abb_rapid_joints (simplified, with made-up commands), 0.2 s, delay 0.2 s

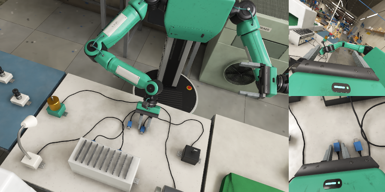R joints 56 39 -70 105 -153 80 72, 669 -193 19, 62 -10 -78, -15 -99 0, 29. L joints 49 30 -13 98 -61 80 -21, 586 151 374, -6 -100 -8, -94 3 35, 110. Torso joints 586. Camera 1196 -248 993, -59 4 -80, -9 99 11
T_ROB_R: MoveAbsJ [55.6,38.9,-70.4,105.3,-153.2,80.2,71.6], v10, fine, tool0;
T_ROB_R: g_MoveTo 28.6;
T_ROB_L: MoveAbsJ [49.1,30.1,-13.4,97.7,-61.0,80.1,-20.5], v10, fine, tool0;
T_ROB_L: g_MoveTo 110.0;
Set_torso [586.3];

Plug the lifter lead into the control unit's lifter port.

T_ROB_R: MoveAbsJ [55.5,38.9,-70.4,105.2,-153.2,80.1,71.6], v10, fine, tool0;
T_ROB_R: g_MoveTo 0.0;
